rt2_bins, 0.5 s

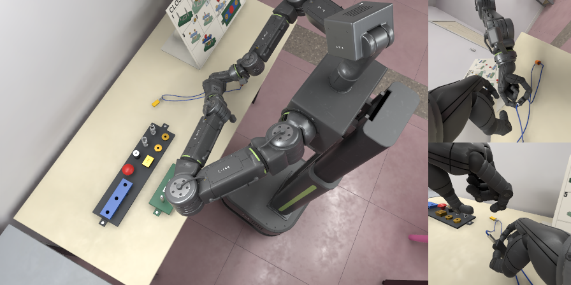R 407 76 64, -9 61 -79, 96 27 9, 7, tips 14 25 91, 16 51 92, 6 38 53, -9 37 47, -18 35 43. L 399 102 135, 43 -7 -90, -36 90 -24, 16, tips 14 -19 90, 14 -60 92, 6 -36 62, -8 -34 55, -18 -33 50. Base. Camera 80 643 1292, 15 -32 -94, -79 -60 8

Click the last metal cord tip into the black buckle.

0 117 122 102 30 105 161 255 128 128 128 128 128 128 128 128 128 128 128 128 128 128 128 125 138 131 111 191 155 202 128 128 128 128 128 128 128 128 128 128 128 128 128 128 128 128 128 128
